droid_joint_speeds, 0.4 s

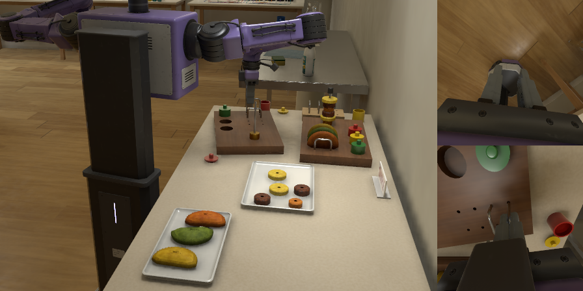R joints 116 69 50 127 -69 -85 -32, 397 -263 89, 1 0 -100, 92 38 1, 5. L joints 136 93 55 111 -44 -126 -76, 409 459 217, 0 0 -100, 65 -76 0, 28. Torso joints 811. Base. Camera -1322 -777 649, 86 32 -39, 35 -94 1

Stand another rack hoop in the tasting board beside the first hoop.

[-0.05, -0.03, -0.02, -0.02, -0.07, 0.07, -0.01, 1.00, 0.00, 0.00, 0.00, 0.00, 0.00, 0.00, 0.00, 0.71, 0.000, 0.000, 0.000, 0.000]
